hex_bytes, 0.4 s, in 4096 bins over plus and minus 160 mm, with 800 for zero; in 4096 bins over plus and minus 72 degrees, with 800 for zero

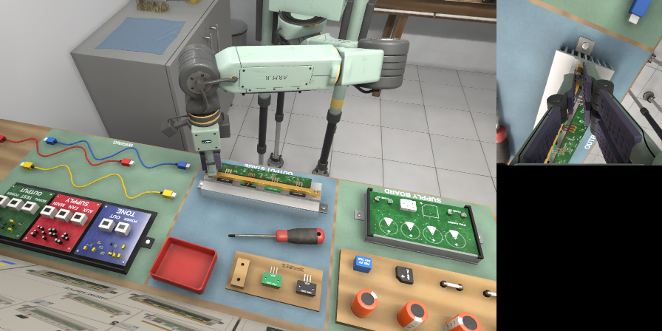R -88 546 473, 0 100 0, -11 0 99, 7. Camera 622, -1 75 66, 100 1 0

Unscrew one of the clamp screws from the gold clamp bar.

8178427FF8048002AEFFE
